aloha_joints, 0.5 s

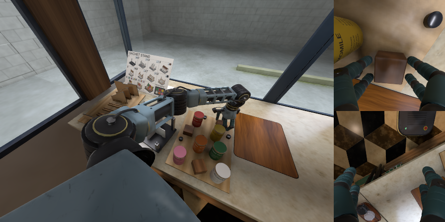R joints 10 121 16 117 -51 96 122, 343 -329 333, 0 0 -100, 0 100 0, 112, tips 19 -66 131, 19 66 131, -19 66 131, -19 -66 131. L joints 72 25 -71 53 -110 88 79, 608 217 42, 1 0 -100, 60 80 0, 59, tips 18 38 131, 19 -37 131, -19 -38 131, -19 38 131. Torso joints 625. Base. Head 55 45. Camera 100 66 567, 40 58 -71, 82 -57 0
[1.253, 0.434, -1.242, 0.931, -1.916, 1.540, 1.384, 0.53, 0.018, 0.038, 0.131, 0.019, -0.037, 0.131, -0.019, -0.038, 0.131, -0.019, 0.038, 0.131, 0.167, 2.112, 0.276, 2.050, -0.883, 1.682, 2.121, 1.00, 0.019, -0.066, 0.131, 0.019, 0.066, 0.131, -0.019, 0.066, 0.131, -0.019, -0.066, 0.131, 0.625, 0.000, 0.000, 0.000, 0.961, 0.786]

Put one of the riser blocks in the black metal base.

[1.254, 0.434, -1.242, 0.931, -1.916, 1.540, 1.384, 0.32, 0.018, 0.029, 0.131, 0.019, -0.025, 0.130, -0.019, -0.026, 0.130, -0.019, 0.026, 0.130, 0.167, 2.112, 0.276, 2.050, -0.883, 1.682, 2.121, 1.00, 0.019, -0.066, 0.131, 0.019, 0.066, 0.131, -0.019, 0.066, 0.131, -0.019, -0.066, 0.131, 0.625, 0.000, 0.000, 0.000, 0.960, 0.786]
